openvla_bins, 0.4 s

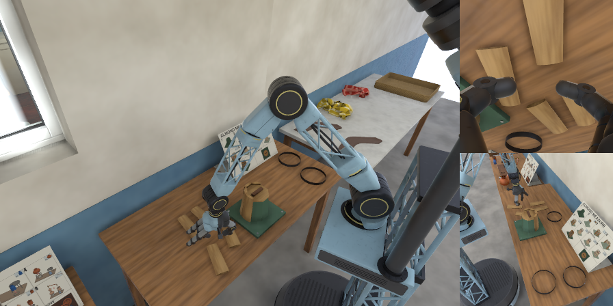R -61 373 1269, -2 73 68, -99 10 -14, 51, tips 0 -38 161, 30 124 157, 0 36 163, -30 121 160. Base. Camera 1130, 2 -81 -59

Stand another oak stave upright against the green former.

117 148 129 112 102 103 86 128 128 128 128 128 128 128 128 128 128 128 128 128 128 128
